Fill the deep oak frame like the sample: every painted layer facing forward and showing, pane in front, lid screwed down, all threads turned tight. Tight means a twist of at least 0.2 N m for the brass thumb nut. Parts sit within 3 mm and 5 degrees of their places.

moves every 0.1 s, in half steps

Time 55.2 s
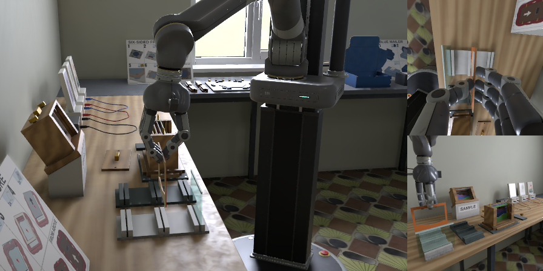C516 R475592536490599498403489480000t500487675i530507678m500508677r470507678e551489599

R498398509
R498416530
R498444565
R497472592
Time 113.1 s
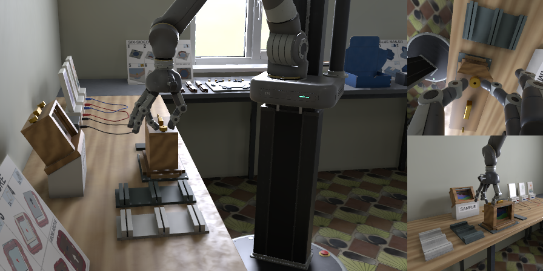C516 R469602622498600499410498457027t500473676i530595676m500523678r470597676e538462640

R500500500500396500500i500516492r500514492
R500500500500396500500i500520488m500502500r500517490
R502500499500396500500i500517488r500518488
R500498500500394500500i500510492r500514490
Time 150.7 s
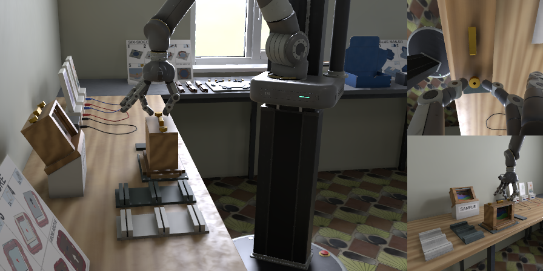C516 R461602665498600500400498491030t500472676i530618663m500525678r470624657e530461653

R502500499500400500500i500503497
R502500499500438500500
Ri500505496
R500500500
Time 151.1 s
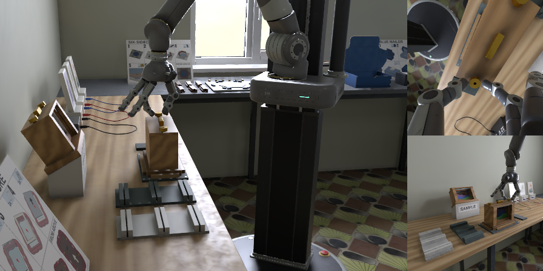C516 R461602665498600499416498445030t500472676i530617663m500525678r470624657e530460658

Ri500505496
Rt500504500i500506495m500496500
Rt500505500m500495500
R500502500t500505500m500495500
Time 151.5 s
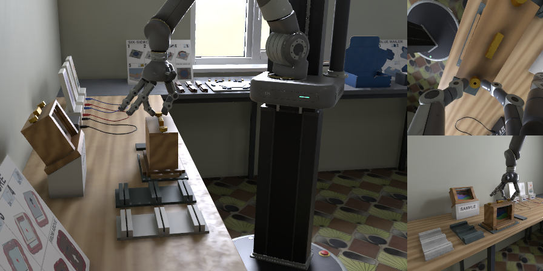C516 R461602665498600499416498446025t500474676i530622659m500522678r470624657e530460658

R500502500500502500500t500505500m500495500
R500500500500508500500t500502499m500497499
R500500500500526500500t500505498i500499501m500492497r500496504
R500502500500546500500t500509496i500495504m500486494r500493506
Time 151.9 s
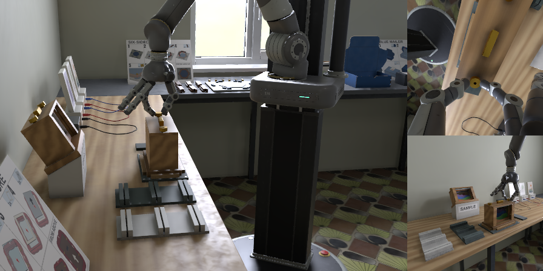C516 R461602665498600500411498454021t500476676i530623659m500521678r470624658e530461657

R499500498500564500500i500491507m500486495r500493506
R500500500500580500500t500509497i500492507m500486495r500492506
R500500500500594500500i500492506r500492506
R500500500500604500500i500492505r500492506
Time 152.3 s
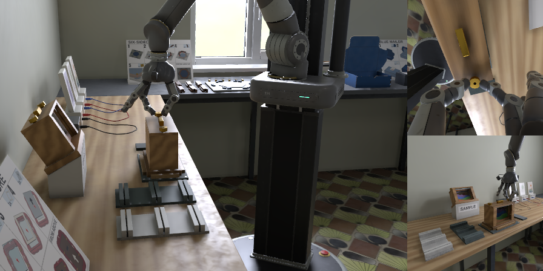C516 R461602665498600501403498523019t500477675i530612667m500519677r470613666e530462651

R500500500500606500500i500492505r500492505
R500500500500608500500i500492505r500492505e502516449
R500500500500608500500i500492505r500493504
R500500500500608500500r500493504
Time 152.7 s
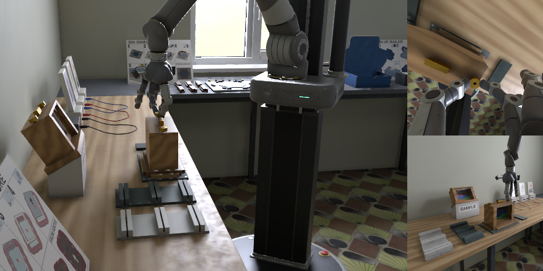C516 R461602665500600502452498588019t500477675i530602673m500519677r470604672e530466640

R501500502500606500500
R501500502500606500500i500499500r500495502
R500500500500608500500
R501500502502608499500i500499500r500497501
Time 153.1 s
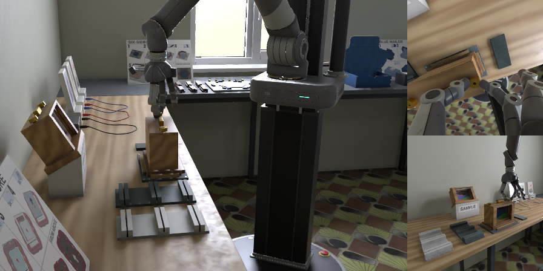C516 R461602665501600501533499594019t500477676i530600674m500519677r470598675e530472628

R501500502502608499500t500510497i500497501r500496501
R501500502500606500500
R501500502500606500500i500496501r500498501
R501500502502608499500
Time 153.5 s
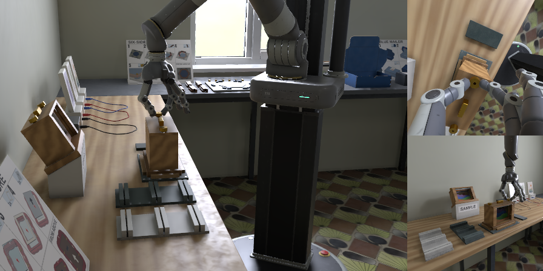C516 R461602665502600500592498539019t500477676i530595676m500519677r470595676e529482615

R501500502502608499500
R501500502500600500500
R503500503500562500500
hold
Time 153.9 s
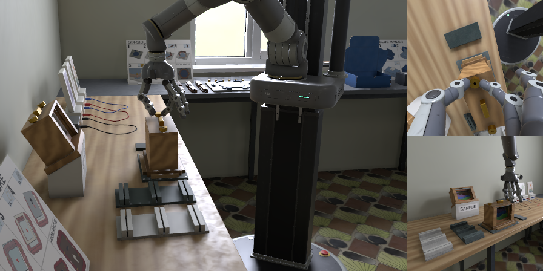C516 R461602665501600500598499481019t500477676i530594676m500519678r470594676e529493605

hold
R502500501
Rt500507498m500490497
R502500501499496498500t500502499m500497499
R501498504499492498500t500499500m500501500
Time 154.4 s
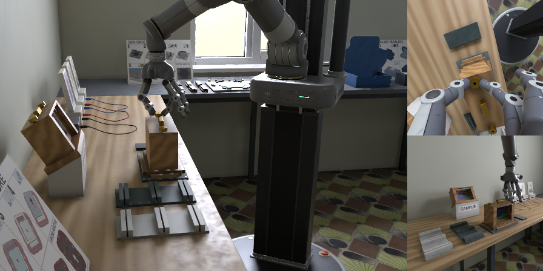C516 R461602665502600500598498482019t500477676i530594676m500519678r470594676e528493606

R501498504500474500500t500498500m500502500
R502498501500454500500t500497500m500503500
R502498499500442500500t500497500m500503500
R500500500500434500500i500502499r500502499
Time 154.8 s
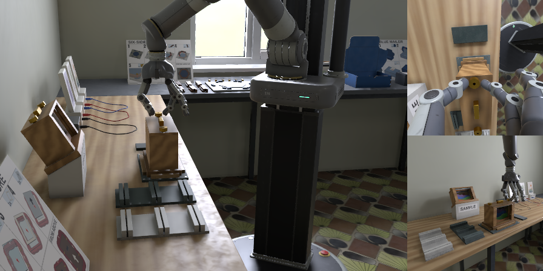C516 R462601665502600500600498507025t500474676i530594676m500522678r470594676e529488610

R500500500500418500500
R500498500500404500500i500513493m500501500r500514493
R500498500500398500500i500520489m500501500r500520489
R500500500500398500500i500517490r500519488
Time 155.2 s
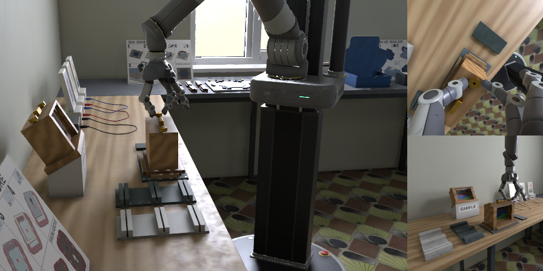C516 R461601665502600501574498567029t500473676i530602672m500524678r470603672e530478620

R500500500500400500500i500515490r500514490
R498498501500400500500i500510492r500510492
R500498500500398500500i500508494r500507494
R500498500500398500500i500505496r500504496
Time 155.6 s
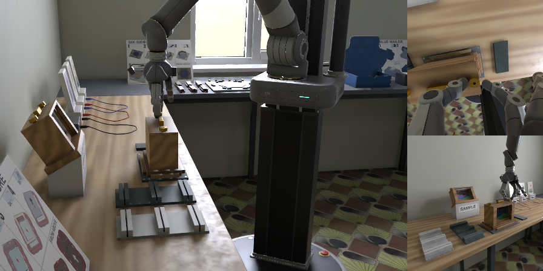C516 R461601665500600502494498600029t500472676i530622659m500525678r470622659e530469632

R500498500500398500500
R498500501498400501500r500502499
R500500500498400501500
R500500500500398500500
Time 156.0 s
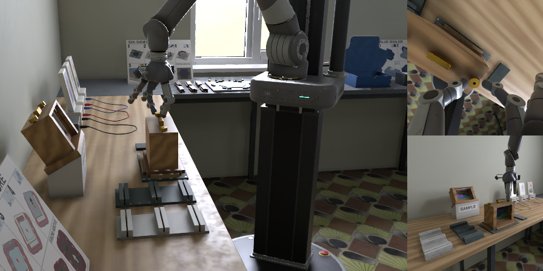C516 R461602665498600501425498566029t500472676i530624657m500525678r470625657e531464644

R500500500500398500500
R500500500500398500500
R500500500500398500500
R502500499500406500500
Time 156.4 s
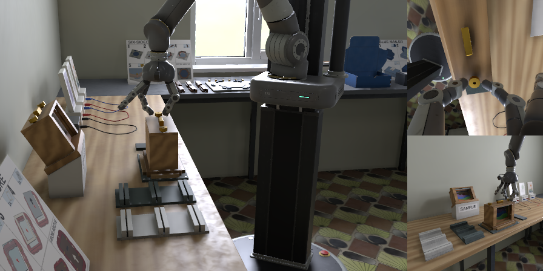C516 R461602665498600500400498492029t500472676i530624657m500525678r470625657e530461653

R502502499500442500500
R500500500
hold
hold
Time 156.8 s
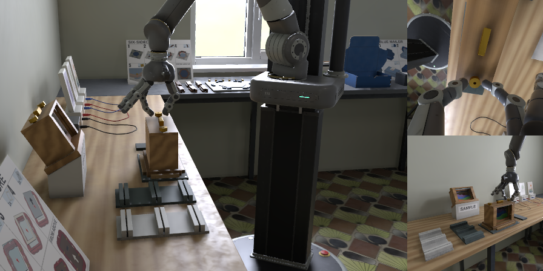C516 R461602665498600499406498467029t500472676i530624657m500525678r470625657e530461656

R500502500t500505500m500496500
Rm500495500
R500500500500504500500t500505500m500495500
R500500500500508500500t500501500m500495500
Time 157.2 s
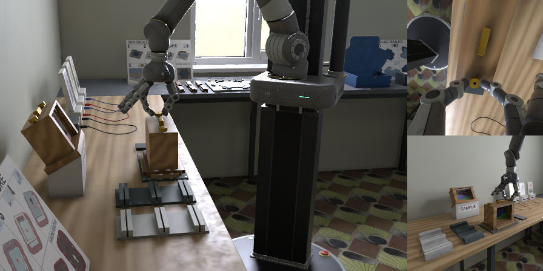C516 R461602665498600499405498468022t500476676i530624657m500522678r470625657e530461656

R500500500500524500500t500503499m500496499
R500500500500544500500t500507498i500496503m500491497r500496503
R500500500500558500500t500510496i500493506m500486494r500493506
R500500500500566500500t500511496i500492506m500486494r500493506
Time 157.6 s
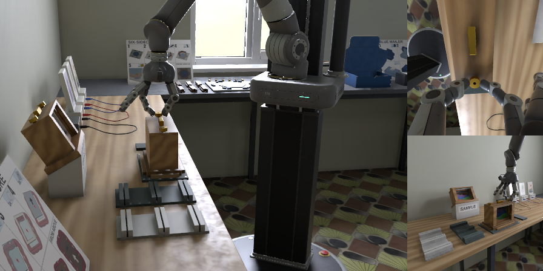C516 R461602665498600500400498498020t500477676i530621660m500520678r470621660e530462653

R500500500500582500500t500511496i500492506m500485494r500492506
R500500500500596500500i500492506r500492506
R500500500500600500500i500492505r500492506e500516450
R499500502500602500500i500492505r500492505
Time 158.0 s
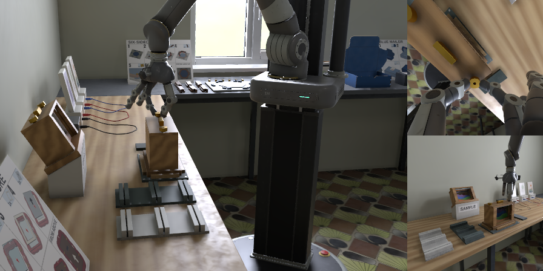C516 R461602665499600501422498563019t500477676i530611668m500519678r470612667e530464644

R498500501500602500500i500492505m500486495r500492505
R499500502500602500500i500492505r500493504
R501500502502602499500i500492505r500493504
R499500502502602499500i500493504r500494503
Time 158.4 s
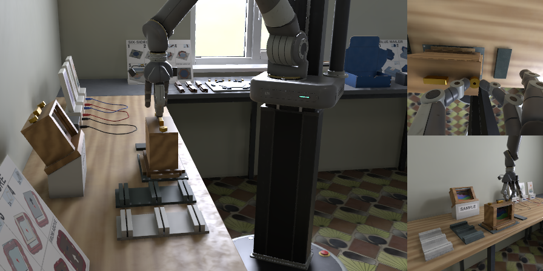C516 R461602665500600502490498600019t500477676i530601673m500519678r470603673e530469633

R499500502500602500500
R499500502500602500500i500498501r500496502
R499500502500602500500
R501500504500602500500i500499500r500496501
